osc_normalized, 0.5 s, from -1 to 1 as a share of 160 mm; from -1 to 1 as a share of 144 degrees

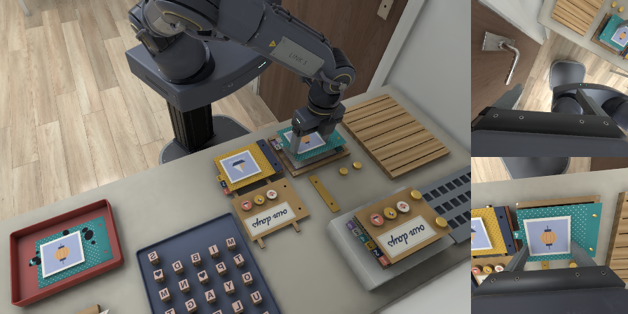R 471 -85 61, 0 -1 -100, 35 94 -1, 83. L 273 269 355, 0 0 -100, 0 -100 0, 110. Base. Camera 677 -570 668, -41 42 -81, 71 70 1

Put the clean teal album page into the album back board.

[0.000, 0.000, -0.026, 0.000, 0.000, 0.000, -0.33, 0.000, 0.000, 0.000, 0.000, 0.000, 0.000, -1.00, 0.000, 0.000, 0.000]
